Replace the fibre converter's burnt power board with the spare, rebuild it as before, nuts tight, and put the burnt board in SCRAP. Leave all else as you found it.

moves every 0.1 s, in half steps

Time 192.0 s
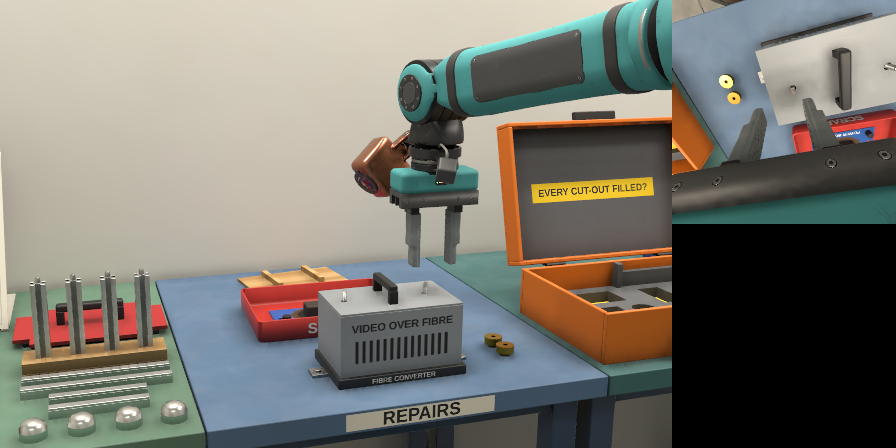C512 R537577533500600500404500472043

R618540551
R608556548
R584582536
R556602523
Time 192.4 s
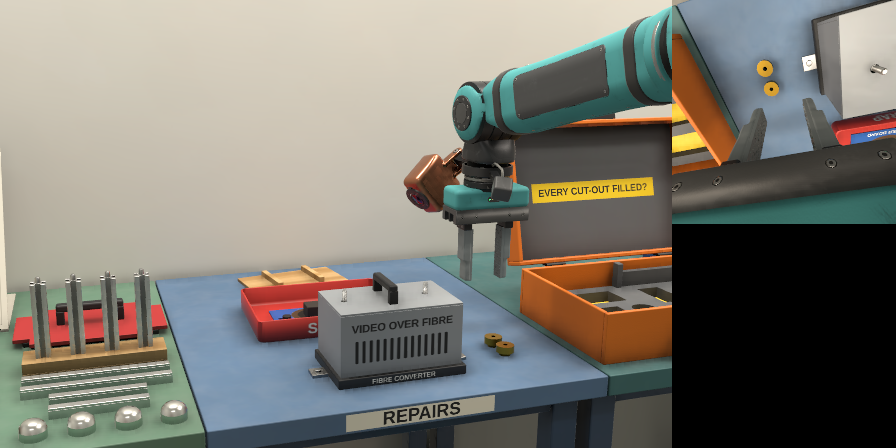C512 R555586541499600500404499472043

R529606511
R513594503
R503560500
hold
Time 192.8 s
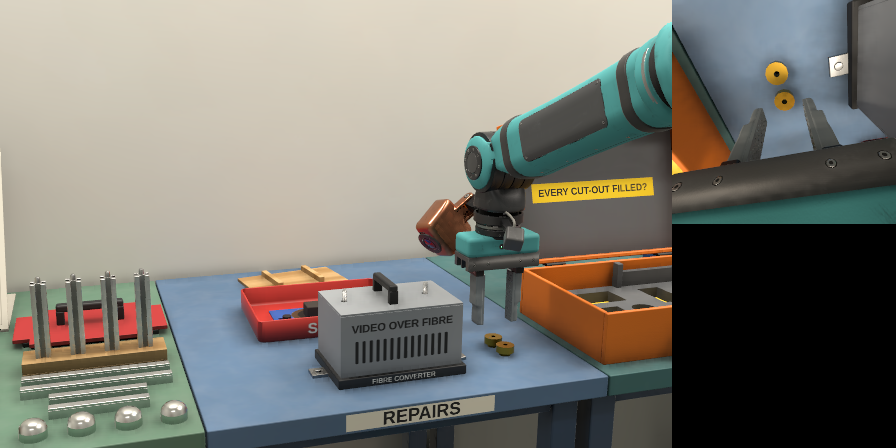C512 R559602543500600500404500472043

hold
R501498498
hold
R501500498
R500514497
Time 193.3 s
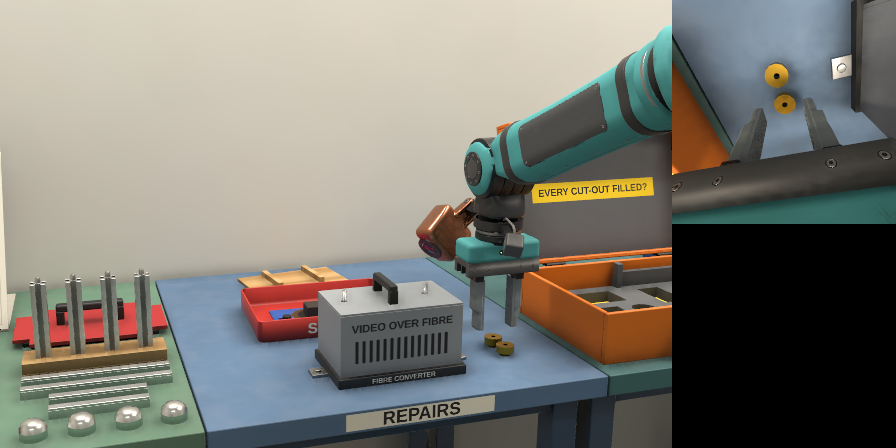C512 R559603543500600500404500472043

R500530497
R500536497
R501532498500498500500
R501518498
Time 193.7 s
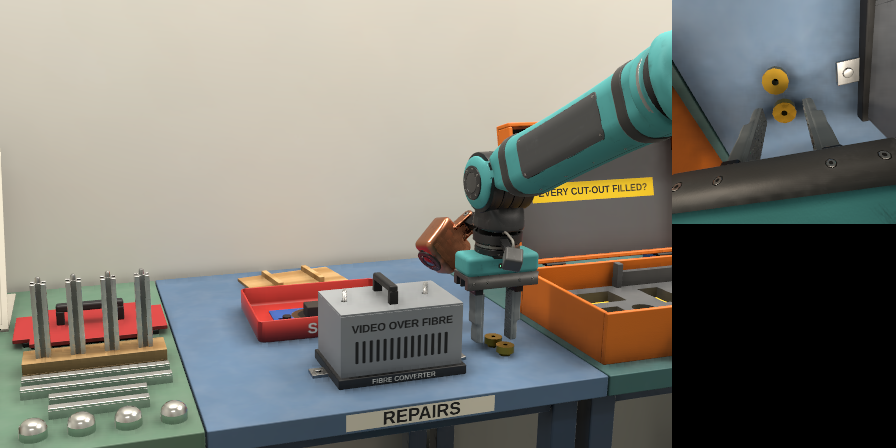C512 R559609543500600500404500472043

hold
hold
R500498497500500500460
R498498499500500500460
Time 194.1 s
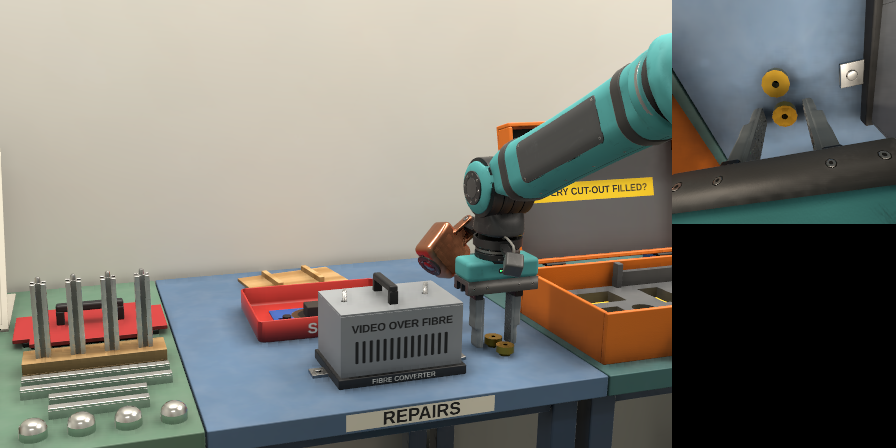C512 R559610543500600500404500471041

R500498500500500500460
hold
R501498498
hold
hold
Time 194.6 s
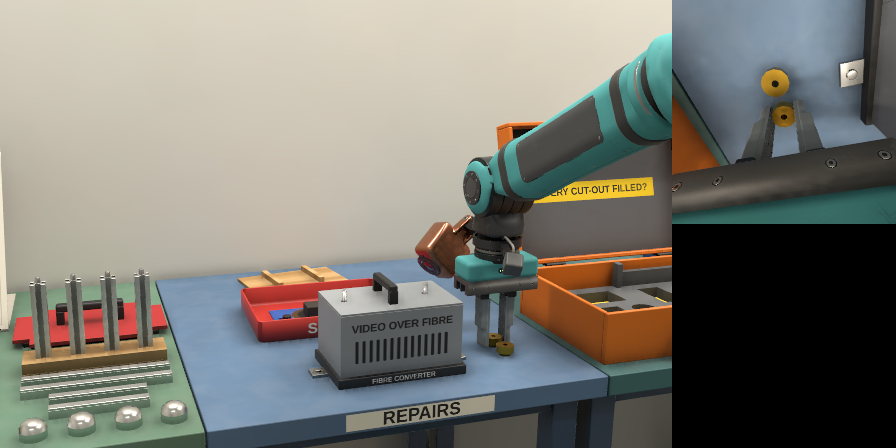C512 R559610543500600500404500471023

hold
hold
R500498497
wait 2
R498478499500476500500
R498454499500448500500
R498434499502414501500
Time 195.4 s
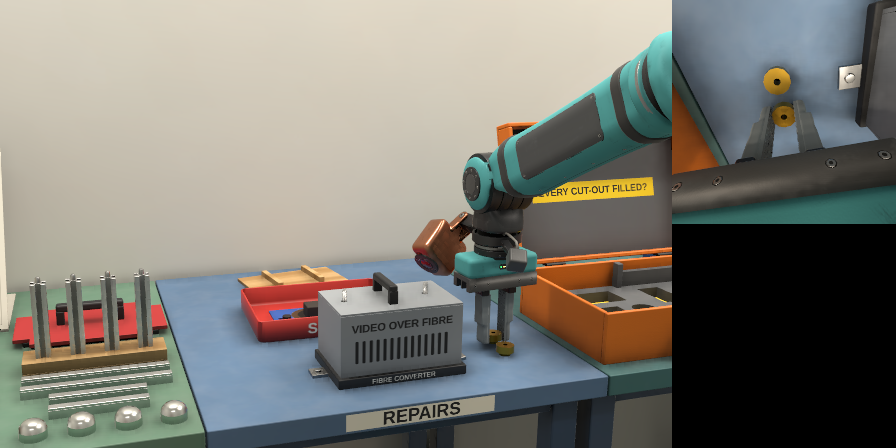C512 R559607543500600500408500460023

R500428497502392501500
R497426495499378502500
R491426492498372499500
R479432488498372499500
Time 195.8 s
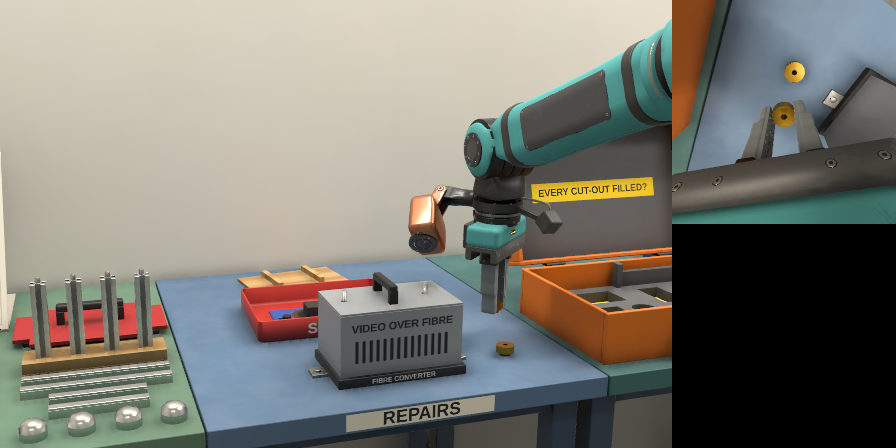C512 R558595542500600500454500411023

R468438482500372500500
R459444477499372502500
R455448473499370502500
R449454471500370500500
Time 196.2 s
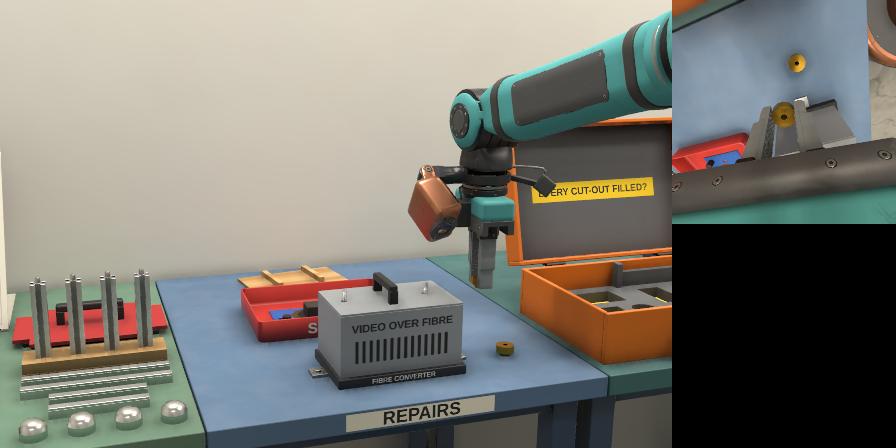C512 R552585539500600500528500404023

R446460468500372500500
R444466467498372499500
R443468468498372499500
R442472467500372500500
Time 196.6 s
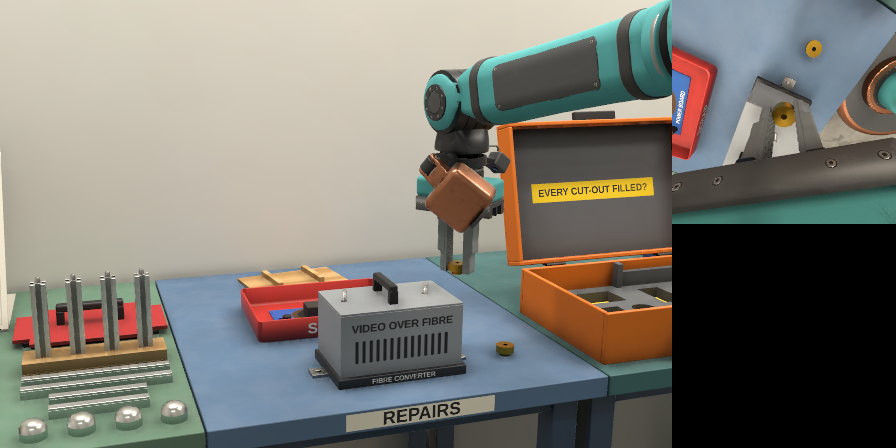C512 R542579534500600500587500451023

R442480467500372500500
R449498471499380502500
R459516477500396500500
R476518485500430500500
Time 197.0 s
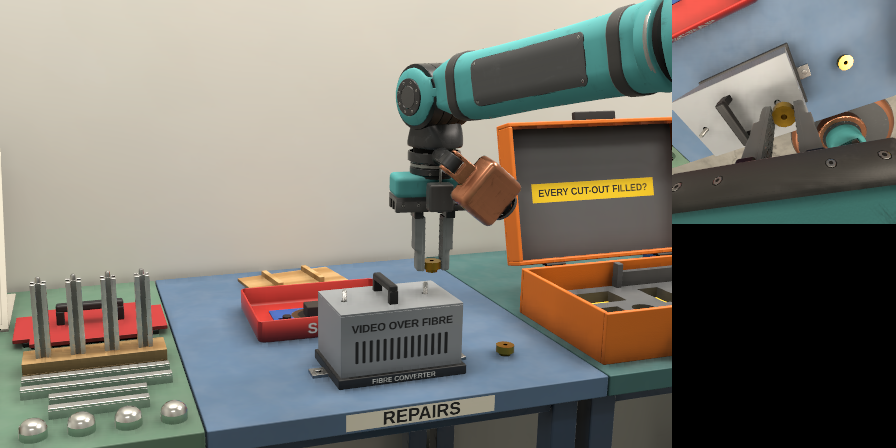C512 R533578529500600500598500520023

R489510491
hold
hold
hold
R501500498
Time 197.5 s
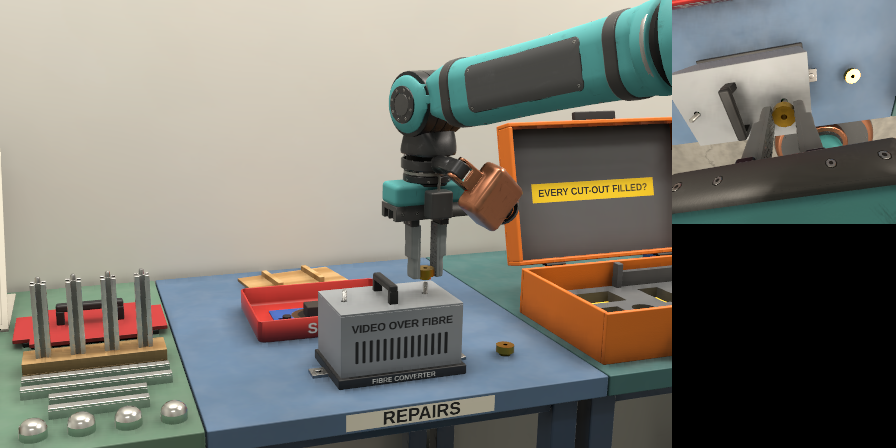C512 R532580528500600500594500535023

R501504498
R501510498
R501516498
hold
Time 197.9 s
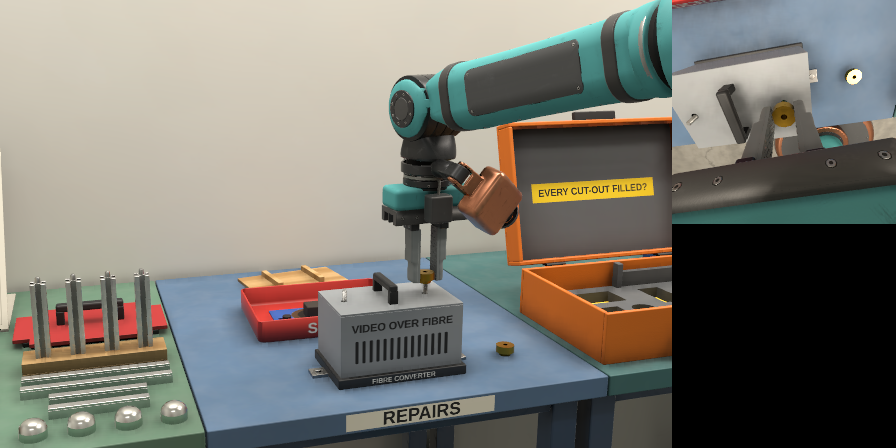C512 R532582528500600500594500535023

R501506498
hold
hold
R501502498
R501508498
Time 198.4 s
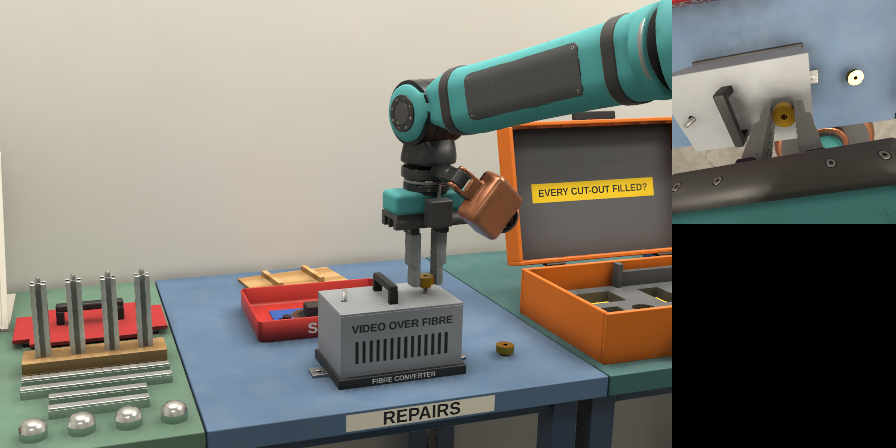C512 R532583528500600500594500535023

R501510498
R501508498500508500500
R501502498500546500500
R501502498500590500500
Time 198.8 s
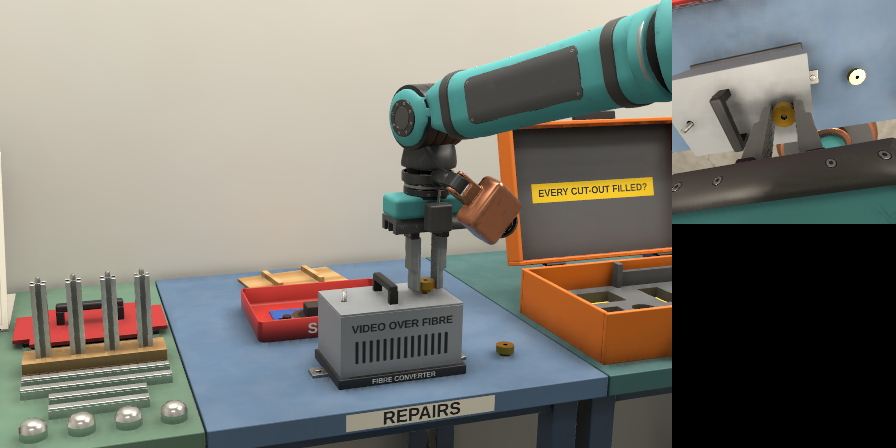C512 R532584528500600500596500528023

R501502498500624500500
R501502498500638500500
R500502497500640500500
R500502497500642500500
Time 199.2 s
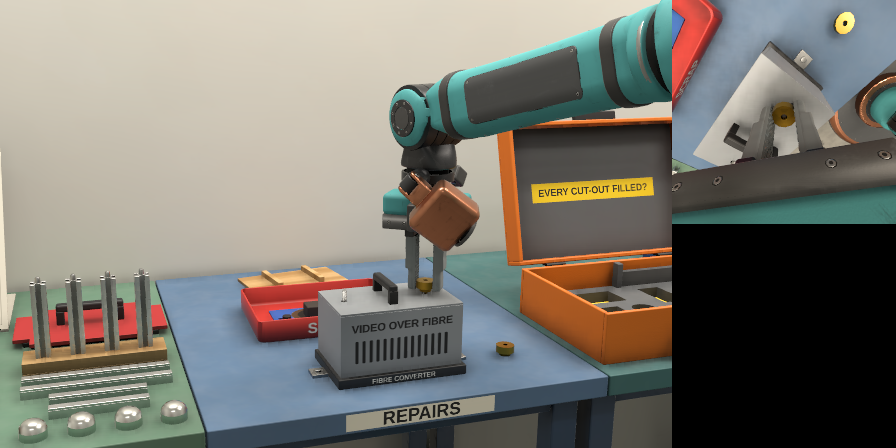C512 R532584528500600500589500455023

R500502497500642500500
R500502497500642500500
R500502497500640500500
R500502497500640500500
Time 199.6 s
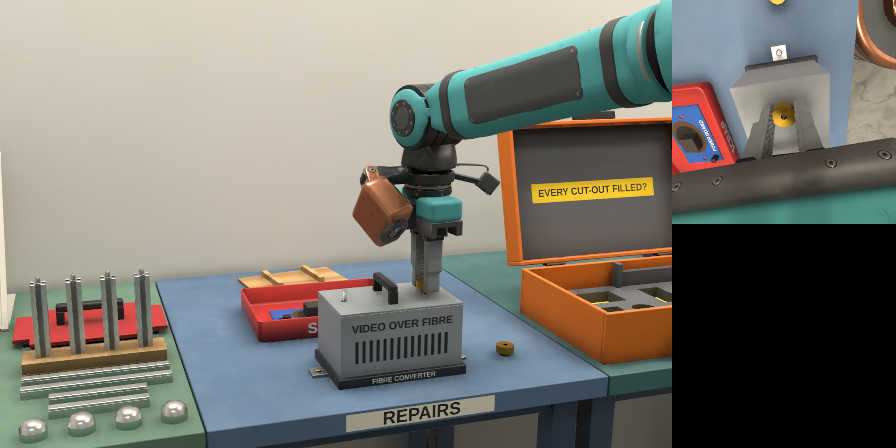C512 R532584528500600500526500403023

R501502498500642500500
R500502500500642500500
R500502500500642500500
R500502500500642500500
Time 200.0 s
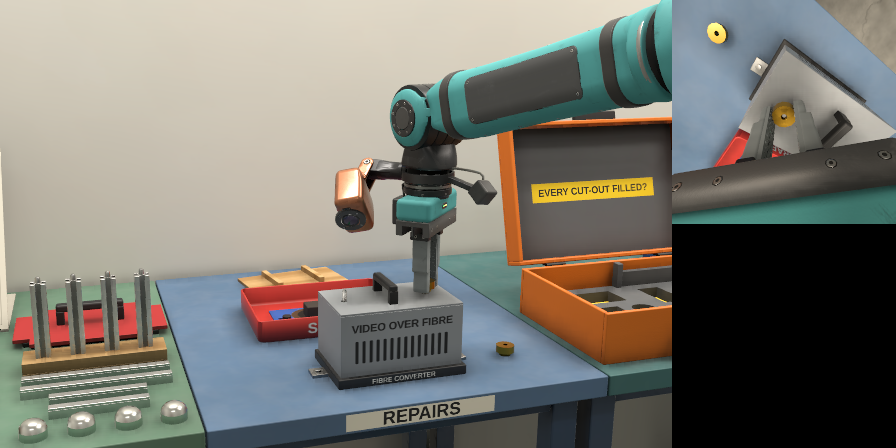C512 R532584528500600500446500416023

R500502500500642500500
R500502500501642498500
R500502500501642498500
R500502500501642498500
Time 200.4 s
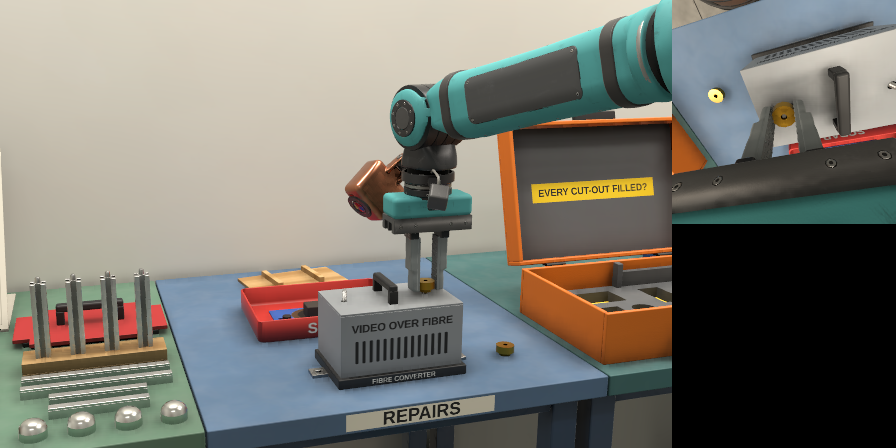C512 R532584528500600499401500483023

R500502500501640498500
R500502500501640498500
R501502498501642498500
R501502498501642498500
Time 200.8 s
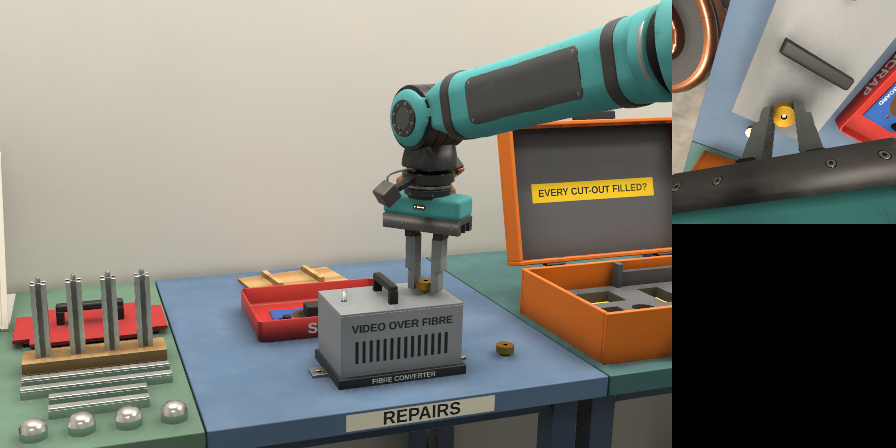C512 R532584528500600500421500562023

R501502498501642498500
R501502498501642498500
R501502498500642500500
R501502498498642499500
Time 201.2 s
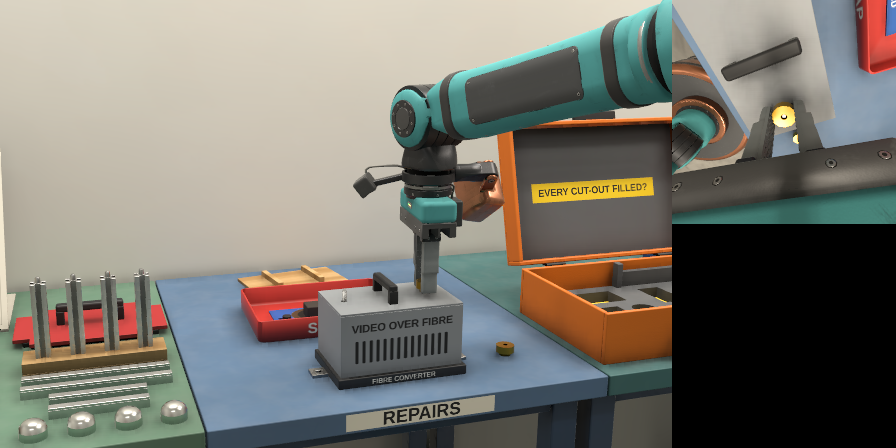C512 R532584528500600500493500600023

R501502498498640499500
R501502498498634499500
R501502498500594500500
R501502498500550500500
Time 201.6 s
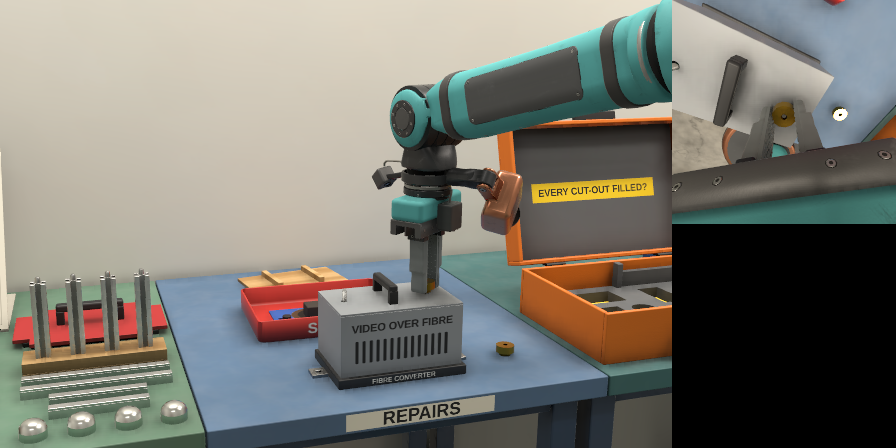C512 R532584528500600500564500577023

hold
hold
hold
R501502498500456500515
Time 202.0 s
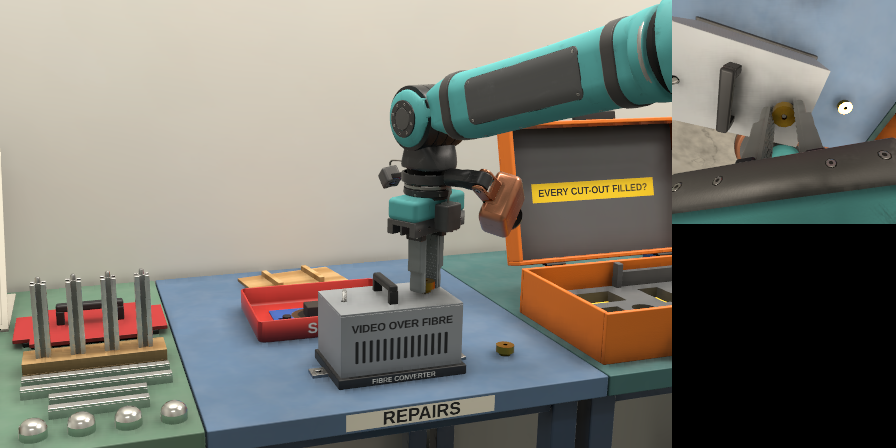C512 R532584528500600500569500572023

R501502498498408499500
R501502498500372500500
R501498498500362500500
R501496498500360500500
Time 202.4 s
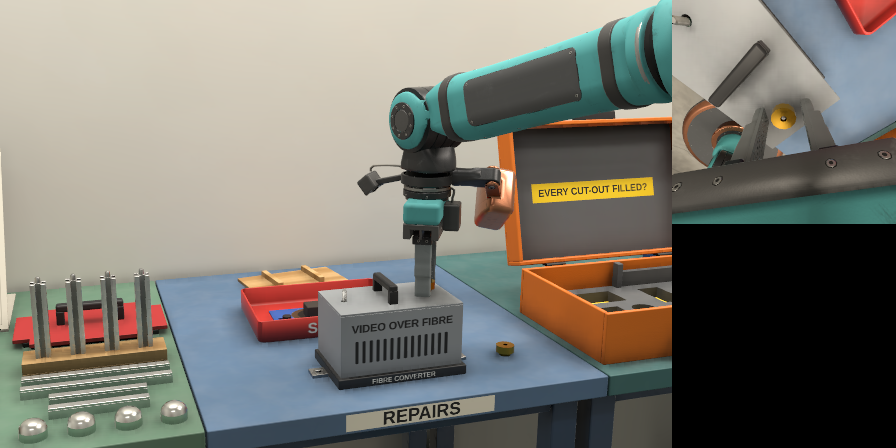C512 R532585528500600500514500599038

R501496498500360500500
R501498498500360500500
R501498498502360501500
R501498498502360501500
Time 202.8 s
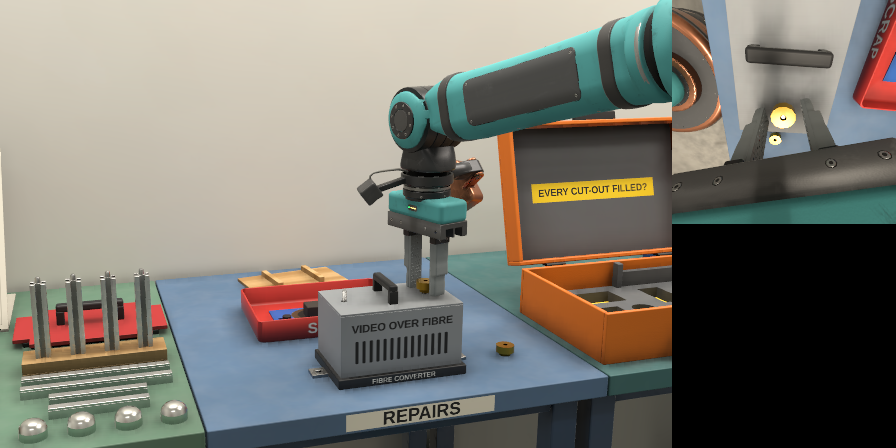C512 R532585528500600500436501577038

R501496498502360501500
R501496498500360500500
R501498498500360500500
R501498498500360500500
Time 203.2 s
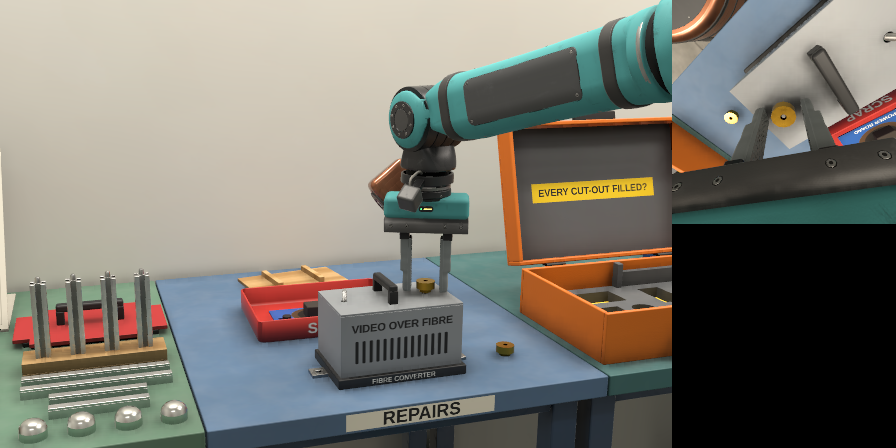C512 R532585528500600500400500504038

R501498498499360502500
R501496498499360502500
R501498498499360502500
R501498498500360500500
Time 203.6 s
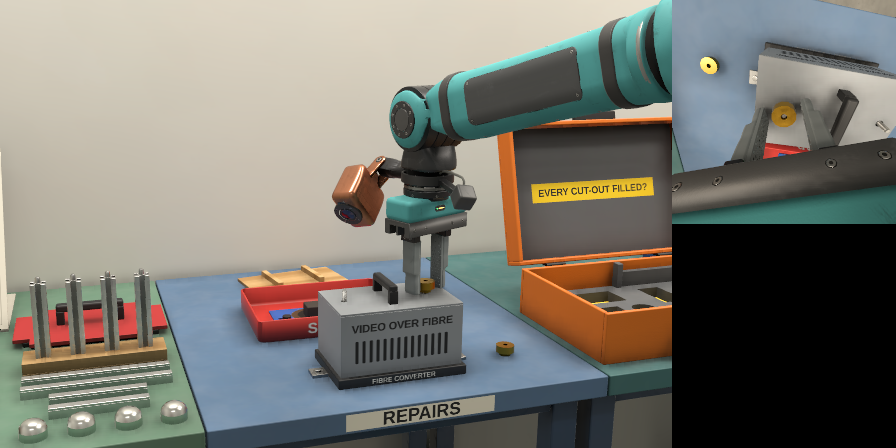C512 R532585528500600500430500429038

R501498498500360500500
R501498498500360500500
R501498498500360500500
R501498498500360500500
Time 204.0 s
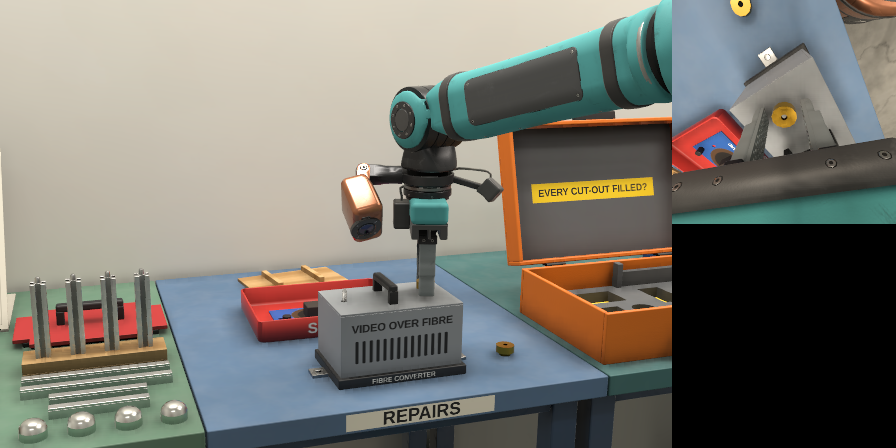C512 R532585528500600500506500400038

R501496498500360500500
R501496498498360499500
R501498498498360499500
R501498498498360499500
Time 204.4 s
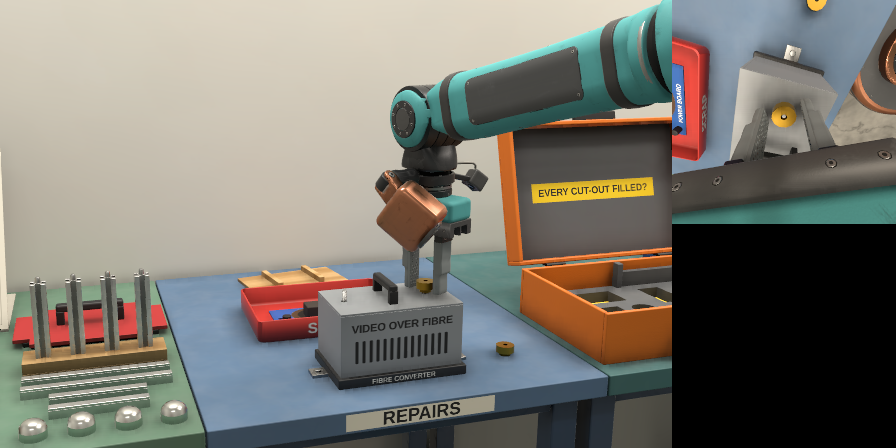C512 R532585528500600500578500437038

R500498497500360500500
R500498497500360500500
R501498498500368500500
R501498498500408500500
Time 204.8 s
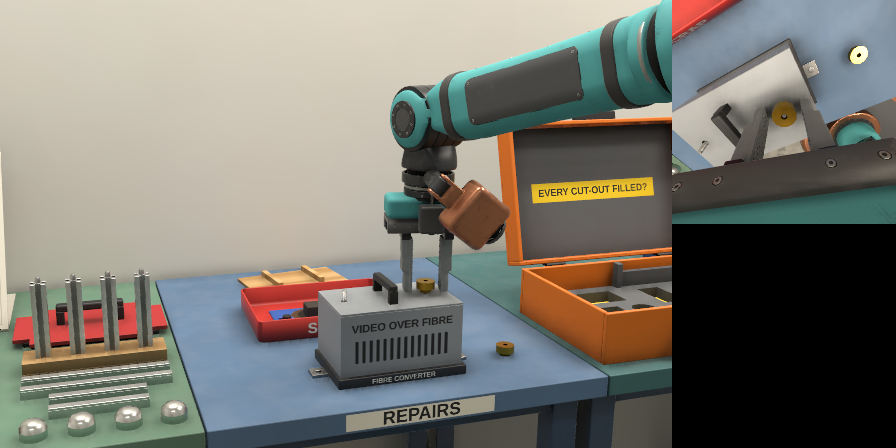C512 R532585528500600500599500515038

R501498498500452500500
hold
hold
hold
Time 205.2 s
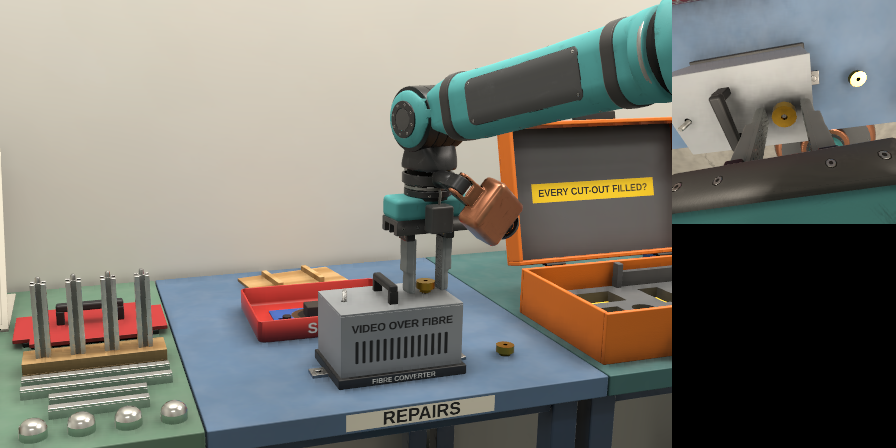C512 R532585528500600500594500535038

R501498498500546500462
R501498498500592500500
R501498498500628500500
R501498498500638500500
